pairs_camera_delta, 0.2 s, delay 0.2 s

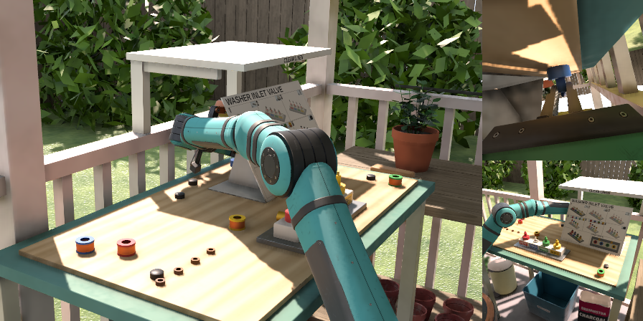R -12 -24 1776, 58 23 78, -76 -19 62, 16. Base. Camera 517, 2 -96 -27

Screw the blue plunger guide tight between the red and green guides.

position x=-18 y=-8 z=-19 rotation rx=-0.9 ry=-4.5 rz=-0.5 grip=-6 | base forward=+0 left=+0 turn_left=+0.0
